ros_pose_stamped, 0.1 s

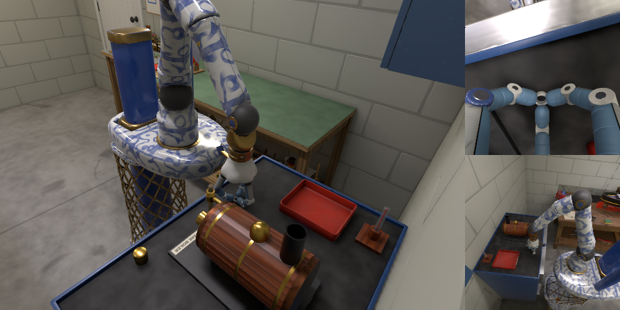R 408 -88 3, 0 1 -100, 70 71 0, 13, tips 0 -16 132, 12 6 132, -12 6 132. Base. Camera 745 -538 540, -52 64 -57, 76 65 5
pose: {position: {x: 0.4076, y: -0.0877, z: 0.0033}, orientation: {x: -0.381, y: -0.925, z: -0.003, w: 0.001}}
gripper: {position: 0.0126}
thumb: {thumb_x: 0.0000, thumb_y: -0.0161, thumb_z: 0.1322}
index: {index_x: 0.0123, index_y: 0.0062, index_z: 0.1321}
middle: {middle_x: -0.0116, middle_y: 0.0062, middle_z: 0.1323}
base: {forward: 0.0000, left: 0.0000, turn_left: 0.000}

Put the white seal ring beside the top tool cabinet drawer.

pose: {position: {x: 0.4072, y: -0.0882, z: 0.0041}, orientation: {x: -0.384, y: -0.923, z: -0.003, w: 0.001}}
gripper: {position: 0.0188}
thumb: {thumb_x: 0.0000, thumb_y: -0.0202, thumb_z: 0.1322}
index: {index_x: 0.0163, index_y: 0.0088, index_z: 0.1321}
middle: {middle_x: -0.0161, middle_y: 0.0088, middle_z: 0.1323}
base: {forward: -0.0002, left: 0.0000, turn_left: 0.000}
